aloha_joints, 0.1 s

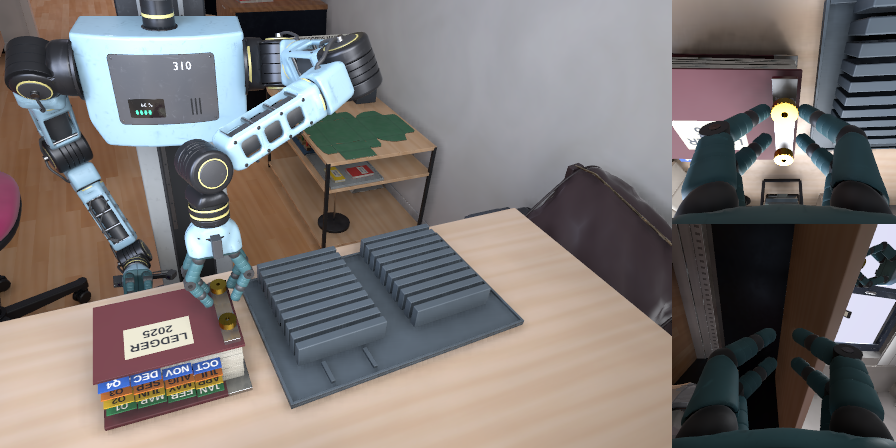R joints -34 8 -30 70 20 67 -30, 267 -111 622, 98 15 13, -15 12 98, 16, tips 19 -16 131, 19 17 131, -19 16 131, -19 -16 131. L joints 110 22 -116 94 -80 69 166, 500 65 858, 14 2 -99, -13 99 0, 27, tips 19 22 131, 19 -22 131, -19 -22 131, -19 22 131. Torso joints 601. Base. Camera 1111 73 1438, -77 23 -59, 25 97 6
[1.914, 0.382, -2.021, 1.648, -1.405, 1.207, 2.892, 0.24, 0.019, 0.022, 0.131, 0.019, -0.022, 0.131, -0.019, -0.022, 0.131, -0.019, 0.022, 0.131, -0.599, 0.143, -0.522, 1.224, 0.356, 1.169, -0.522, 0.14, 0.019, -0.016, 0.131, 0.019, 0.017, 0.131, -0.019, 0.016, 0.131, -0.019, -0.016, 0.131, 0.601, 0.000, 0.000, 0.000]

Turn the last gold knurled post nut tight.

[1.913, 0.382, -2.021, 1.647, -1.404, 1.206, 2.873, 0.23, 0.019, 0.019, 0.131, 0.019, -0.019, 0.131, -0.019, -0.020, 0.131, -0.019, 0.018, 0.131, -0.599, 0.143, -0.522, 1.224, 0.356, 1.169, -0.523, 0.15, 0.019, -0.016, 0.131, 0.019, 0.016, 0.131, -0.019, 0.016, 0.131, -0.019, -0.016, 0.131, 0.601, 0.000, 0.000, 0.000]
